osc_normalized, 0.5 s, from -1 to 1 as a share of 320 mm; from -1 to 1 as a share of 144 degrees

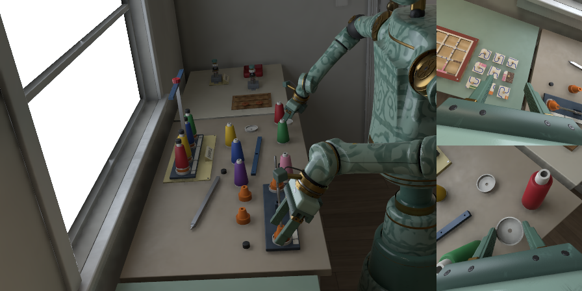R 378 -581 54, 45 -26 -86, -50 -87 0, 56. L 448 446 244, 57 6 -82, 10 -100 -1, 66. Base. Camera 453 1366 936, 11 -89 -45, -99 -6 -11

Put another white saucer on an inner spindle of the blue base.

[0.009, 0.204, 0.330, 0.001, 0.016, 0.059, 0.06, 0.000, 0.000, 0.000, 0.000, 0.000, 0.000, -0.20, 0.000, 0.000, 0.000]
